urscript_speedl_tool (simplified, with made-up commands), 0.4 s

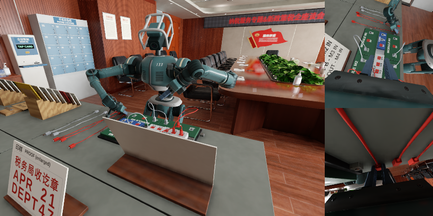R -294 495 1088, 32 71 63, -89 0 45, 15. L 6 244 743, -64 69 33, 46 0 89, 30. Base. Camera 512, 0 38 92, 100 1 0

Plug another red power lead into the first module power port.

right: speedl(in_tool([-0.044, -0.012, -0.070, 0.06, 0.18, -0.10]), a=5)
right: rq_move(255)
left: speedl(in_tool([0.000, 0.000, 0.000, 0.00, 0.00, 0.00]), a=5)
left: rq_move(186)
set_base([0.000, 0.000, 0.000])
